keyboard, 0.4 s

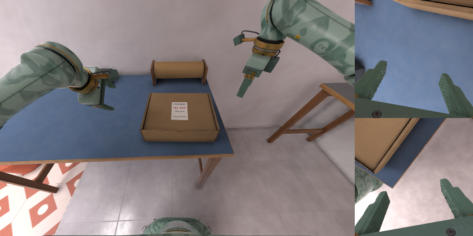R 245 250 365, -1 100 1, 61 0 79, 78. L -259 292 364, 1 84 54, 0 54 -84, 80. Base. Head 0 49. Camera 1292, 0 75 66, 100 0 0

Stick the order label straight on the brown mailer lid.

R> d12 r1 s4 e2 z3
